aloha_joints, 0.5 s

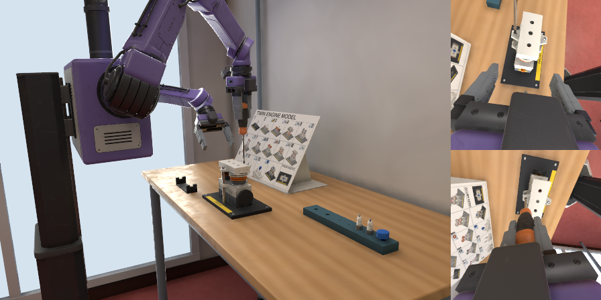R joints 154 -5 33 95 9 -71 128, 464 -21 294, 0 1 -100, -94 -33 0, 29. L joints 90 66 80 120 -45 -56 -38, 429 101 186, -1 -71 -71, -100 2 0, 94. Torso joints 796. Base. Camera -106 -1070 416, 43 88 -19, 90 -44 -4
[1.574, 1.150, 1.393, 2.090, -0.793, -0.982, -0.655, 0.99, 2.695, -0.093, 0.573, 1.658, 0.163, -1.246, 2.229, 0.31, 0.796, 0.000, 0.000, 0.000]

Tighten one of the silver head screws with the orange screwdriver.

[1.573, 1.148, 1.392, 2.089, -0.794, -0.981, -0.655, 0.99, 2.644, -0.008, 0.653, 1.654, 0.037, -1.289, 1.920, 0.02, 0.797, 0.000, 0.000, 0.000]
